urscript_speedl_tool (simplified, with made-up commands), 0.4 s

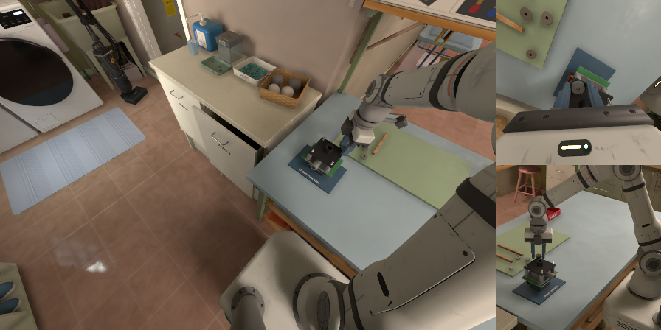R 336 496 379, -1 100 -1, -15 -1 -99, 31. Base. Camera 626, 0 85 53, 100 0 0

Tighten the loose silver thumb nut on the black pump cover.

speedl(in_tool([-0.001, 0.000, 0.002, 0.00, 0.00, -2.22]), a=5)
rq_move(183)
set_base([0.000, 0.000, 0.000])
